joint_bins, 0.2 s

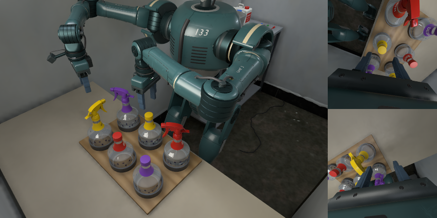R joints 108 55 -104 108 -80 88 66, 437 -251 251, 0 0 -100, -25 -97 0, 59. L joints 92 14 -85 115 -86 94 -156, 320 -10 237, 0 0 -100, 97 23 0, 60. Torso joints 435. Base. Camera 730 486 748, -53 -54 -65, -70 71 -1

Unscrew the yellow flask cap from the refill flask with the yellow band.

128 128 128 128 128 128 128 138 129 127 128 129 128 128 130 139 128 128 128 128
